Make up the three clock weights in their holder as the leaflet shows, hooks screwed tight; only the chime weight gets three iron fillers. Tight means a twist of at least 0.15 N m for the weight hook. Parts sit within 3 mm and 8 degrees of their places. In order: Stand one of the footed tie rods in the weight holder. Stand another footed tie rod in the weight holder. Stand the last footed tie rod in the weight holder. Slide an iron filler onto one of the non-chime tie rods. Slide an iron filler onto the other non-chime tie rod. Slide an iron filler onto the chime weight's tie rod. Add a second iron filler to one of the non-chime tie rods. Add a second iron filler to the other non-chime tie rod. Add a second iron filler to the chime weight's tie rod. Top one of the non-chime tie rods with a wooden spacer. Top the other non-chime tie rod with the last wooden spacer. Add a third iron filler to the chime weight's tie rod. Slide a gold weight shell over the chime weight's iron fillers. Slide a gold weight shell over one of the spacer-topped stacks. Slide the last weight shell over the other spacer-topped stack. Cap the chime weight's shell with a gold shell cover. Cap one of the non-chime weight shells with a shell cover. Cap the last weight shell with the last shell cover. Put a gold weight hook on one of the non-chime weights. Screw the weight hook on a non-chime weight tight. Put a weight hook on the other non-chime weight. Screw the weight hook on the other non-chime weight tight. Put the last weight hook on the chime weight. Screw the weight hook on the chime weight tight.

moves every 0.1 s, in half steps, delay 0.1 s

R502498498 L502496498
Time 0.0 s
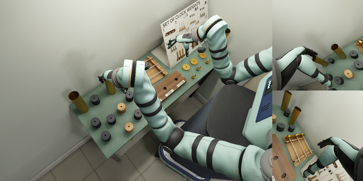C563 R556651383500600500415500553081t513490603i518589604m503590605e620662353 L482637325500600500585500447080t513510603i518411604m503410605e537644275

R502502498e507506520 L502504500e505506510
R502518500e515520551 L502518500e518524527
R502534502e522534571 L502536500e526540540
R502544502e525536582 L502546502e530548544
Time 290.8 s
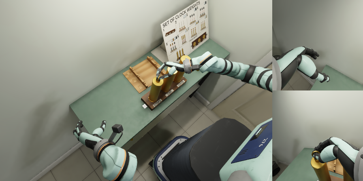C563 R531653344431550448440500580000t513538602i520545605m508546605e642664351 L465637287493564576600500508066t513500605i520421606m505421605e498645190

R500498498500522500500
hold
hold
hold
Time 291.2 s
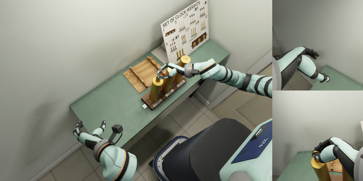C563 R531653344425550457450500587000t513538602i520545605m508546605e640667347 L465637287493564577600500508066t513500605i520421606m505421605e498645190

Rt504523487i497488494
Rt502513494i498494497m497493495
Rt501493500i500507500m497507499
Rt500479502i500516500m498516500
Rt500475502i500516501m499516501
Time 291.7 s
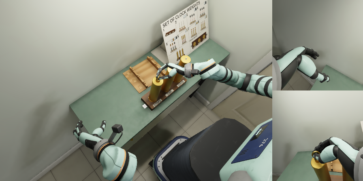C563 R530653344425550457450500587000t513536602i520548604m506549604e640667347 L465637287493564576600500508066t513500605i520421606m505421605e498645190

R502498498500502500500t500478502i500513501m500513501
Rt500491500i500506500m500505500
R504496500t500498500i500502500m500501500
R504496500t500502500
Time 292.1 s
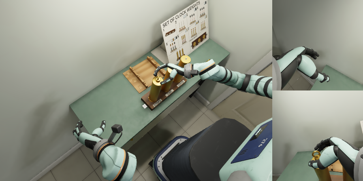C563 R530653344425550457451500587037t513514604i520564605m506564605e640667347 L465637287493564577600500508066t513500605i520421606m505421605e498645190

R504496500500500502500
Rt500501500
R502498500
R502498500502498500500
R508490506504488496500
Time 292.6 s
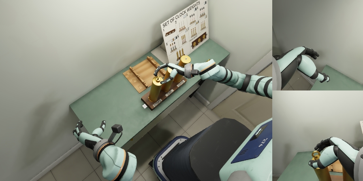C563 R530653344424550457451500587036t513515604i520564605m506563605e640667347 L465637287493564576600500508066t513500605i520421606m505421605e498645190

R513482513506478492500
R521476523509470490500
R528474536511466491500t500501500
R536474542512466493500t500505500i500498500m500498500
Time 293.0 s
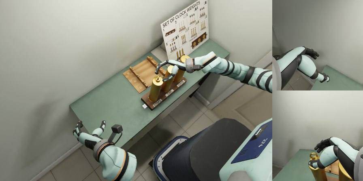C563 R533651347434556449438499579036t513515604i520564605m506563605e643659356 L465637287493564577600500508066t513500605i520421606m505421605e498645190

R542474544514466493500t500501500i500499500m499500500
R543472547516466495500
R543474549516466495500e527448526
R545476551518468495500e519460517
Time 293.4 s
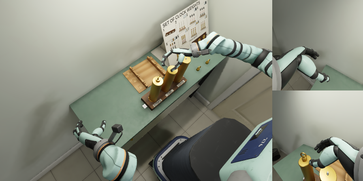C563 R543645358454566441418494557034t513517604i520563605m505563605e653640369 L465637287493564577600500508066t513500605i520421606m505421605e498645190

R547478551518468497500m501500500
R551482551518468497500
R553486551520468497500
R555490551520468497500
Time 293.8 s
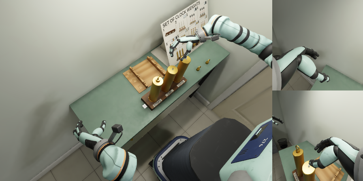C563 R554642370470576442407490535034t513516604i520563605m506563605e657634371 L465637287493564576600500508066t513500605i520421606m505421605e498645190

R555498551520468497500
R557508551520468497500
R559518549520468497500
R558528543518468497500
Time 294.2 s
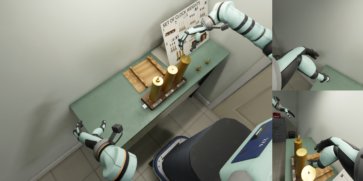C563 R565642380483584448402488512034t513516604i520563605m506563605e659631372 L465637287493564576600500508066t513500605i520421606m505421605e498645190

R554538537518466495500
R552544533518466495500
R549548527516466497500
R545550521516466497500
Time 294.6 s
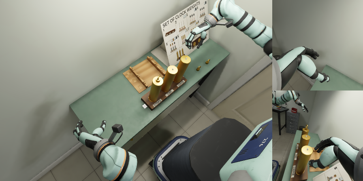C563 R579652391498591459402489482034t513516604i520563605m506563605e659630372 L465637287493564576600500508066t513500605i520421606m505421605e498645190

R541552518516466497500
R539552514514466497500
R537550512514464499500
R537550512514464501500
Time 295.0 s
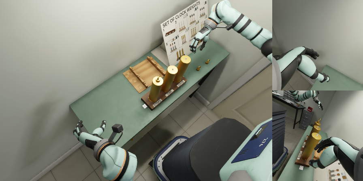C563 R587663395507595468409493459034t513516604i520563605m506563605e657632372 L465637287493564576600500508066t513500605i520421606m505421605e498645190

R536550508512466501500
R534548508512466503500
R534548508512464503500
R532548506512464503500
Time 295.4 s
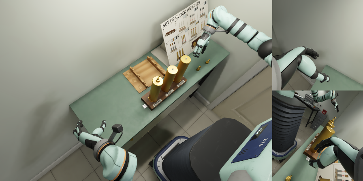C563 R595675398512597480424496436034t513516604i520563605m506563605e655635371 L465637287493564576600500508066t513500605i520421606m505421605e498645190

R530546506510464505500
R528542504508464506500
R528542504508466506500
R526542503508466508500
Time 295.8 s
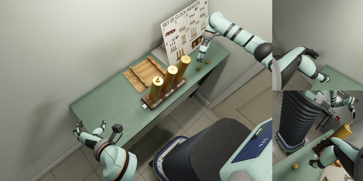C563 R603687400512599491448499415034t513516604i520563605m506563605e652640369 L465637287493564576600500508066t513500605i520421606m505421605e498645190

R522538503507464510500
R520536503506464508500
R518534501504466508500
R514526501503468510500e484518491
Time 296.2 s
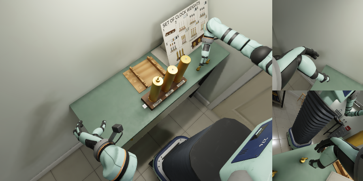C563 R607695401506600497470499405034t513516604i520563605m506563605e650642368 L465637287493564576600500508066t513500605i520421606m505421605e498645190

R508518498503474510500
R504508498502486506500
hold
hold
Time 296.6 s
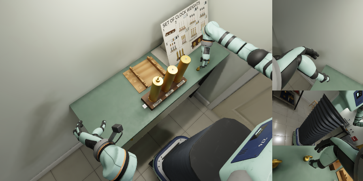C563 R608700401500600499488499401034t513516604i520563605m506563605e648645367 L465637287493564576600500508066t513500605i520421606m505421605e498645190

hold
hold
R500496498
R498494496
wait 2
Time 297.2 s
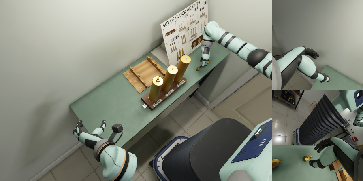C563 R608700401500600500488500401034t513516604i520563605m506563605e648645367 L465637287493564576600500508066t513500605i520421606m505421605e498645190

hold
R502518500
R502540500500502500500
R502546498
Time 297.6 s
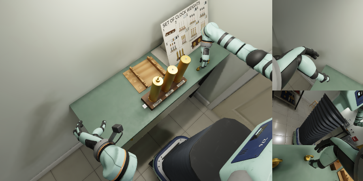C563 R608705401500600499487499401034t513516604i520563605m506563605e646647366 L465637287493564576600500508066t513500605i520421606m505421605e498645190

R502544498502502500500t500502500i500497500m500498500
R500536498t500508500i500492500m500492500
R500524498t500511500i500488500m500488500
R502510498t500511500i500489500m500488500
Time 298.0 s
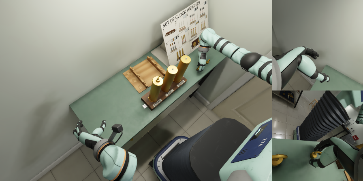C563 R608713401500600500487499401025t513520604i520558605m506559605e641649364 L465637287493564576600500508066t513500605i520421606m505421605e498645190

Rt500503499i499498499m500499499
Rt501511497i499496498m499497498
Rt502520492i498491496m499492496
Rt503524490i498488496m499489495
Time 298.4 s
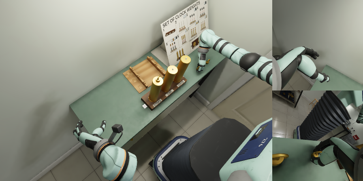C563 R608714401500600500487500401013t513527604i520552605m505553605e640649364 L465637287493564576600500508066t513500605i520421606m505421605e498645190

Rt502521491
Rt502521491i498487495m500488494
hold
hold
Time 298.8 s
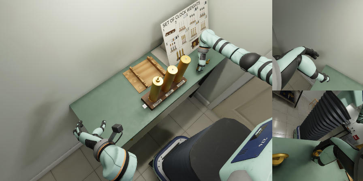C563 R608714401500600500487500401011t513529603i520552605m505553604e640649364 L465637287493564576600500508066t513500605i520421606m505421605e498645190

R496464494500506500500
R489430487500510498500
R483412479500512498500
R476404471498516500500
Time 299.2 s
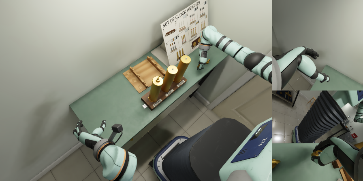C563 R606702399501600501480501402011t513529603i520551605m506553604e649648365 L465637287493564576600500508066t513500605i520421606m505421605e498645190

R472402464498516500500
R470404462498516500500
R466406460498518500500
R464406460496518500500
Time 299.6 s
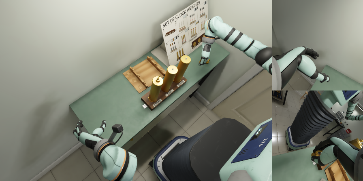C563 R600683392502600502470502405011t513529603i520551605m506553604e656643367 L465637287493564576600500508066t513500605i520421606m505421605e498645190

R464406458496518500500e505470514
R462410456498520500500
R457414453496522502500
R449418453496526502500
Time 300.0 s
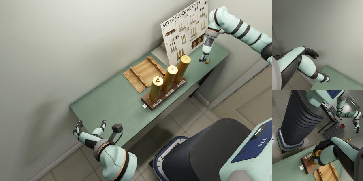C563 R591664383502600501456502410011t513529603i520551605m506553604e659636370 L465637287493564576600500508066t513500605i520421606m505421605e498645190

R437434452496530502500
R425452452494532504500
R414470455494536504500e448516499
R406484461496536504500
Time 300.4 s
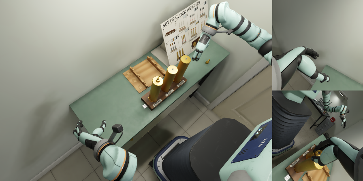C563 R576651373501600498437499423011t513529603i520551605m506553604e654632373 L465637287493564576600500508066t513500605i520421606m505421605e498645190

R404494462496536506500
R404500464496536506500
R416500471496530506500t501521491i498488496m499488495
R431500476498524504500
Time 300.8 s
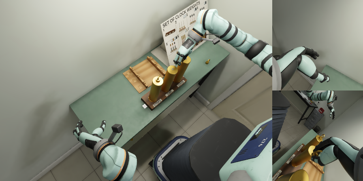C563 R554651365498600494419495442011t513529603i520551605m506553604e640636371 L465637287493564576600500508066t513500605i520421606m505421605e498645190

R461500486
R488498495500504504500
hold
hold
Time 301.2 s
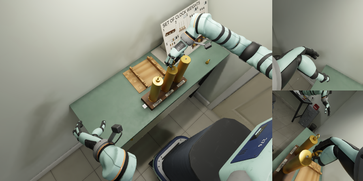C563 R547652363496600493414493449010t512529603i521550605m505553605e633637370 L465637287493564576600500508066t513500605i520421606m505421605e498645190

hold
R502496498
R506498494e500506496
R515500491e506510496
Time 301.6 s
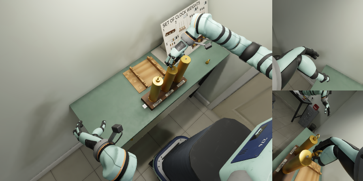C563 R547652363496600494414493449010t512529603i521550605m505553605e634638370 L465637287493564576600500508066t513500605i520421606m505421605e498645190

R517502489
R515504491
R510506495
R506510498
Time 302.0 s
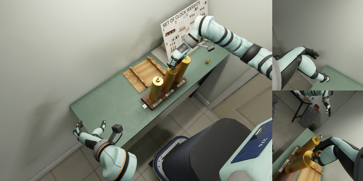C563 R550653361495600494414493449010t512529603i521550605m505553605e636639369 L465637287493564576600500508066t513500605i520421606m505421605e498645190

R502510500
R502510500
R502508498
hold
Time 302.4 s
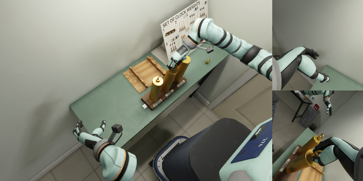C563 R550656361496600494414493449010t512529603i521550605m505553605e637641368 L465637287493564576600500508066t513500605i520421606m505421605e498645190

hold
Rt504521491m499486494
hold
R504496498502504498500t504517493i497491496m500488494
R502496498504512496500t503512496i498493498m500490496
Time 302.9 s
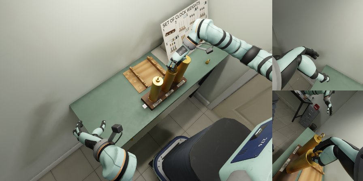C563 R550656361496600494414493449010t511529603i521550605m505553605e637641368 L465637287493564576600500508066t513500605i520421606m505421605e498645190

R502496498506516494500t504515494i498492497m500489495
R504496498508518494500t504518493i498491497
R504496498506536494500t504520492i498490496m500488494
R502498498502564496500e514504499
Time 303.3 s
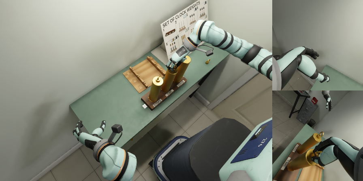C563 R550656361500600499407499462011t512528603i520550605m505553605e638640369 L465637287493564576600500508066t513500605i520421606m505421605e498645190

R502498498502584500500
R504496498502590500500e504498502
R504496498500590500500
R502498498500592500500
